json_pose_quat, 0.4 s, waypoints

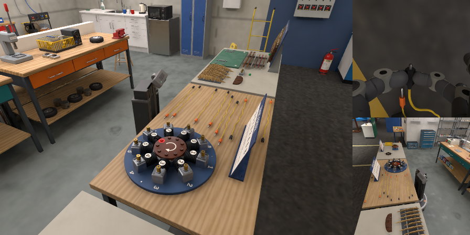R 701 80 104, -10 -10 -99, -76 65 1, 6, tips 0 -17 158, 30 95 176, 0 12 160, -30 96 176. Base. Camera 406 -1339 1644, -16 82 -56, 98 19 0
{"arm": {"position": [0.701, 0.080, 0.104], "rotation": [0.067, 0.418, -0.906, 0.026], "gripper": 0.006, "thumb": [0.000, -0.017, 0.158], "index": [0.030, 0.095, 0.176], "middle": [0.000, 0.012, 0.160], "ring": [-0.030, 0.096, 0.176]}, "base": [0.000, 0.000, 0.000]}

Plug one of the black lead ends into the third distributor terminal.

{"arm": {"position": [0.700, 0.080, 0.105], "rotation": [0.066, 0.418, -0.906, 0.026], "gripper": 0.000, "thumb": [0.000, -0.005, 0.151], "index": [0.030, 0.095, 0.177], "middle": [0.000, -0.007, 0.148], "ring": [-0.030, 0.095, 0.176]}, "base": [-0.051, -0.001, 0.024]}
